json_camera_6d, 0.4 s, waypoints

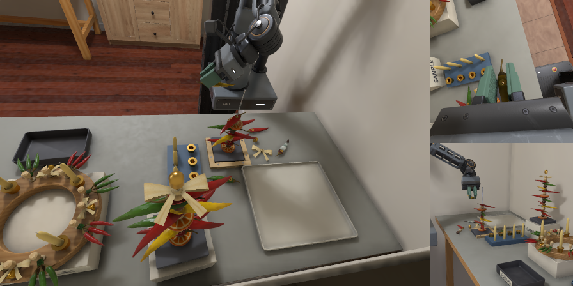R -22 -189 572, -79 41 46, -5 -79 61, 18. Base. Camera 1392, 13 -61 -78
{"arm": {"position": [-0.022, -0.189, 0.572], "rotation": [-0.617, -0.460, -0.639, -0.049, -0.788, 0.614], "gripper": 0.018}, "base": [0.000, 0.000, 0.000]}

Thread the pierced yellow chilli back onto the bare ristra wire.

{"arm": {"position": [0.034, -0.187, 0.487], "rotation": [-0.616, -0.513, -0.598, 0.044, -0.781, 0.623], "gripper": 0.015}, "base": [0.000, 0.000, 0.000]}
